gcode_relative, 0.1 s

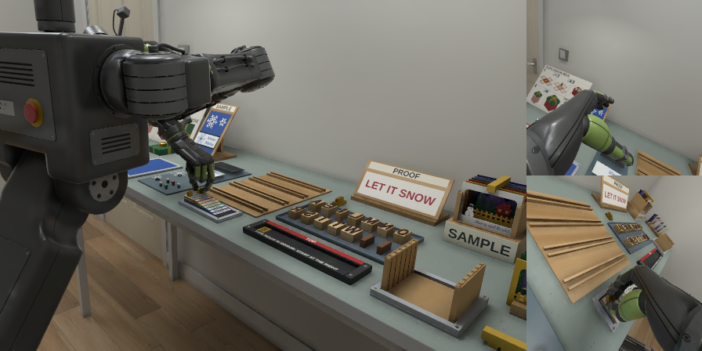R 372 -38 863, 0 0 -100, 18 -98 0, 9, tips 15 35 124, 24 59 126, 6 59 125, -10 40 66, -21 39 59. L 495 152 1175, 51 -70 -51, -86 -43 -26, 96, tips 15 12 123, 21 -106 124, 4 -106 125, -13 -107 122, -28 -104 102. Base. Camera -461 -714 1229, 83 48 -30, 51 -86 4

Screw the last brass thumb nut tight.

T1 G91 G1 X-0.1 Y-0.4 Z-0.4 A0.0 B0.1 C-1.2 S0.0
T1 M100 (thumb) 0.5 3.0 -1.1
T1 M100 (index) -0.4 -1.3 -0.5
T1 M100 (middle) 0.1 -1.2 -0.5
